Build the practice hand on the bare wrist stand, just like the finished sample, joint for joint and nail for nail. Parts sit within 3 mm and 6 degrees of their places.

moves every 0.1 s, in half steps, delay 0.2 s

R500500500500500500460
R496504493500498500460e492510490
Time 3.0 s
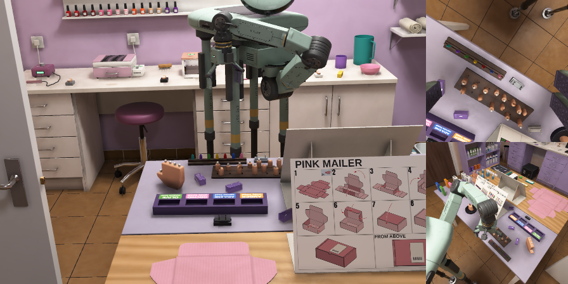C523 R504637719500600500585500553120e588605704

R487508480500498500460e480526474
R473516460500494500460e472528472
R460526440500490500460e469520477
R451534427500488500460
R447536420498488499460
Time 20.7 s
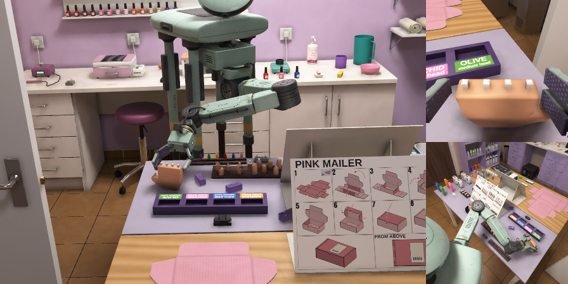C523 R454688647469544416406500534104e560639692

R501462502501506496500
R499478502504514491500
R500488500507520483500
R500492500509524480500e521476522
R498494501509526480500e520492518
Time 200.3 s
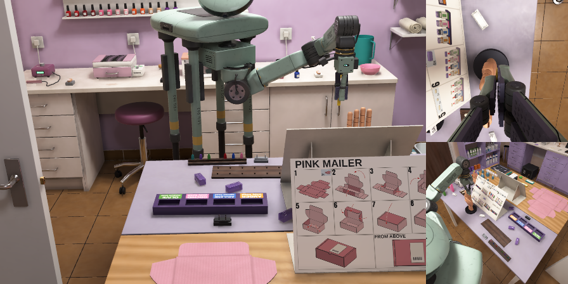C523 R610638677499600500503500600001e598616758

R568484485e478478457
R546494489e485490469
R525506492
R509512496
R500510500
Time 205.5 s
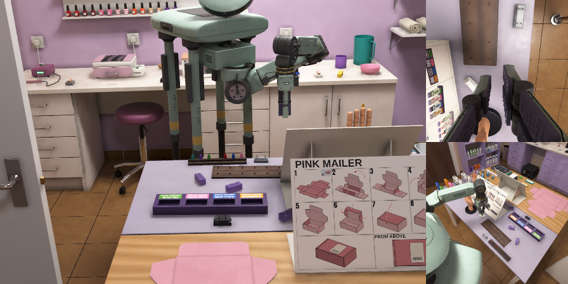C523 R555655685501600500503500600014e598615762

R401528515e492508442
R398528517e490514429
R396528518e484512421
R401526515e479516416
R401526515e469512413
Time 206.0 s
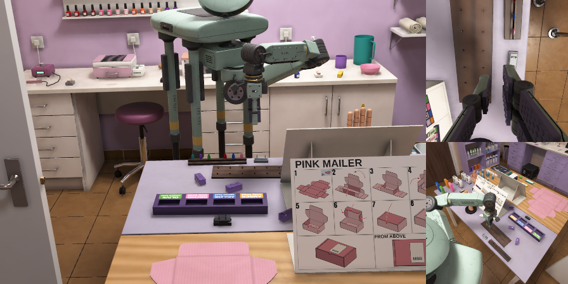C523 R528663690501600500503500600014e595617747

R400530517e460518407
R402532518e454516407
R405536516e446524405
R405544516e439518411
R409550515e433524416
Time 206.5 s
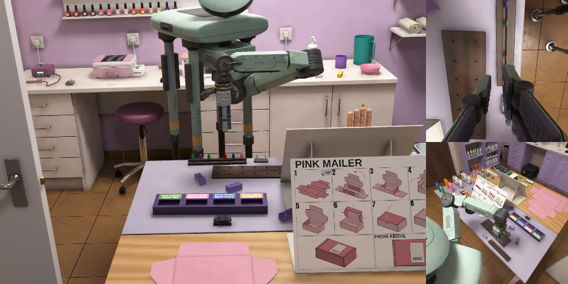C523 R503670695501600500503500600014e585620723

R414552513e432532420
R427554512e438528436
R450548508e456514462
R472542505
R489528501
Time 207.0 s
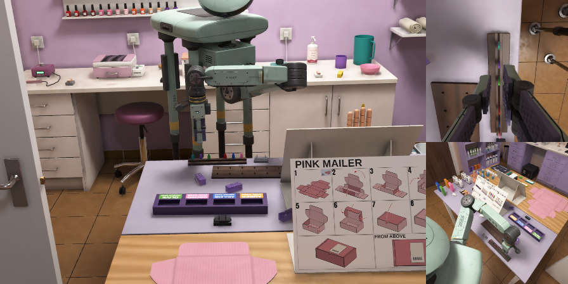C523 R477684699501600500503500600014e566626701

R498518499
hold
R501502498
hold
hold
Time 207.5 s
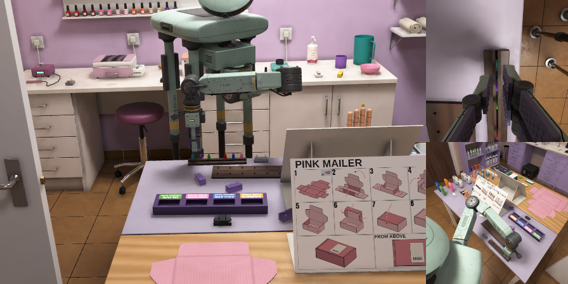C523 R473692700501600500503500600014e563628697

hold
R500510500
R498520499
R498526499
R500526500
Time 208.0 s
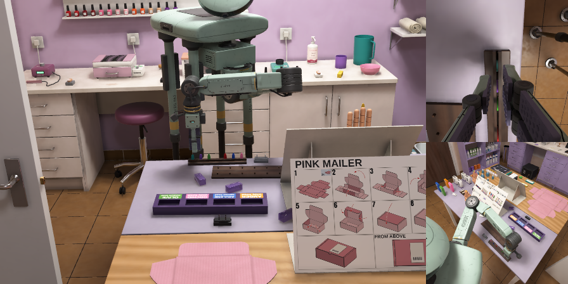C523 R473693700500600500503500600014e563628697

R500520500
R500514500
hold
R500502500
hold
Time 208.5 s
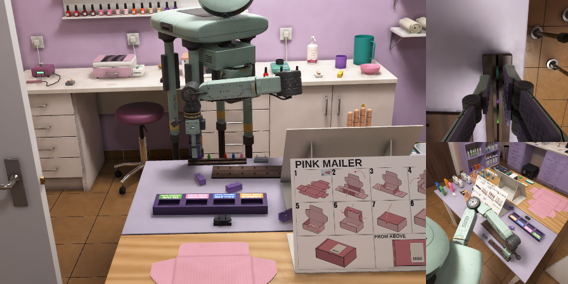C523 R473699700500600500503500600014e563631696

hold
R500500500500498500486
hold
hold
hold
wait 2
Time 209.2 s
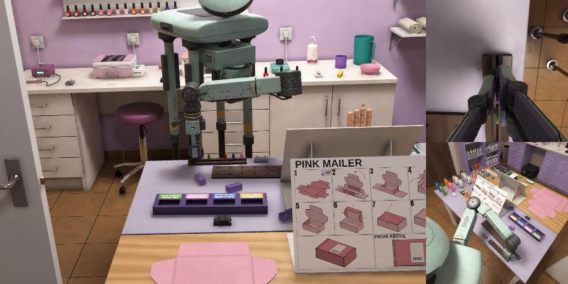C523 R473699700500600500502500600002e563631696

hold
hold
hold
hold
R500486500
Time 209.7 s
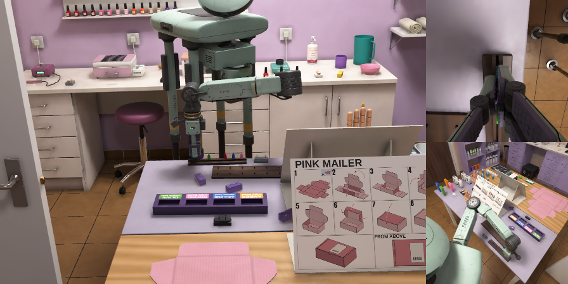C523 R473699700500600500502500600001e563631696

R502468499
R511450499
R521436497
R543428493
R561426489
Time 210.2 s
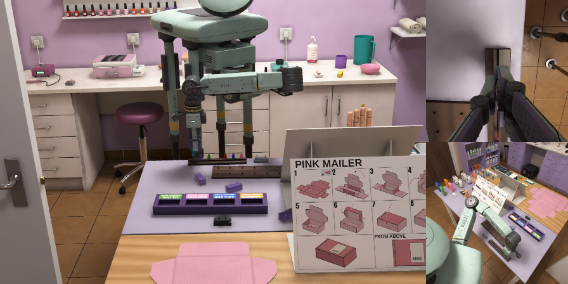C523 R474690700500600500502500600001e564628698

R573430488
R580434488
R584442487
R590450487
R595460484e556506571
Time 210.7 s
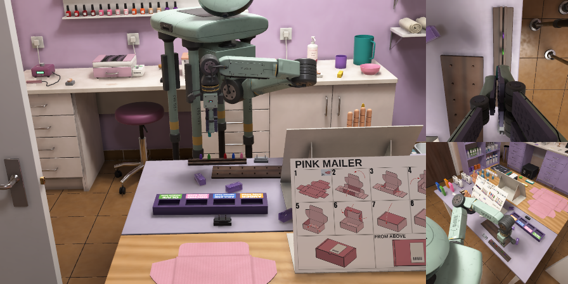C523 R493671697499600500502500600001e579625711

R600466483e553496582
R602470483e546486591
R601472485e539490587
R602472483e531486587
R602474483e522484580
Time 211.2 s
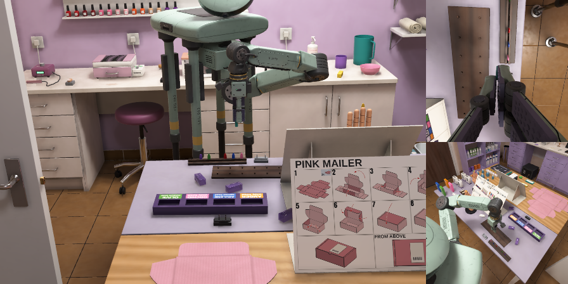C523 R516661693500600500502500600001e594626732

R602474483e515480576
R602474483e509482567
R602472483e510496550
R601472485e503490544
R600474483e497480543
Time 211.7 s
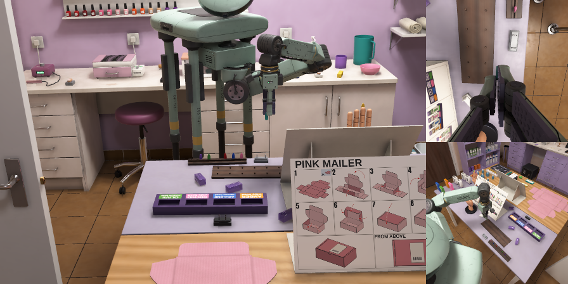C523 R547653688500600500502500600001e599622753

R602472483501502498500e499488529
R602472483e503500513
R602474483e496488514
R598476482e488472513
R600472483e489478501
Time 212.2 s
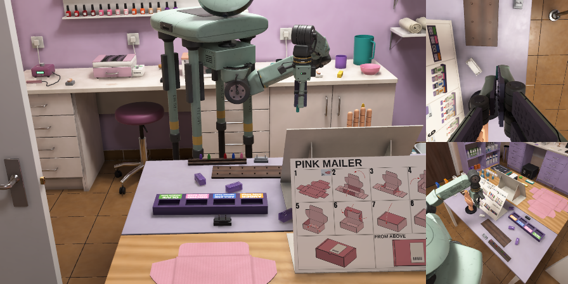C523 R575645683499600500503500600001e600620762

R600472483
R604474482
R600476483
R602474483499500498500
R602478481e483480462
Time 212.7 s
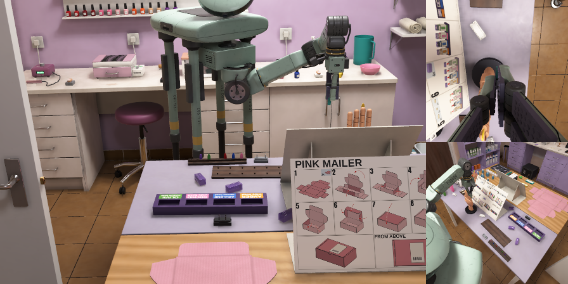C523 R602638679499600501503499600001e598616760

R602482481e477474453
R596488482e477482444
R583498483e478492442
R557512488
R533520492
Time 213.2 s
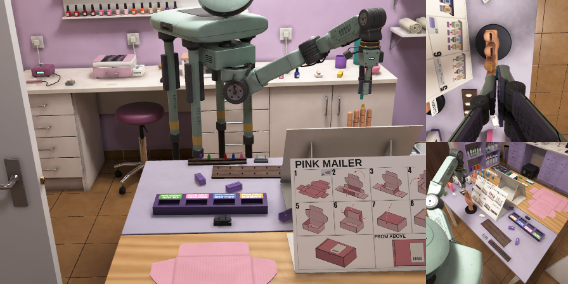C523 R629633675498600500503500600001e593612748

R516522496
R505516497
R501508498
hold
R500502500
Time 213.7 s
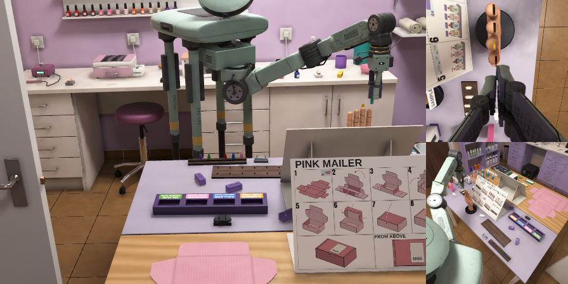C523 R636637673500600500503500600001e593614743

hold
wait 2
R492502500500498500500
R487506501
R491512502
R498516501
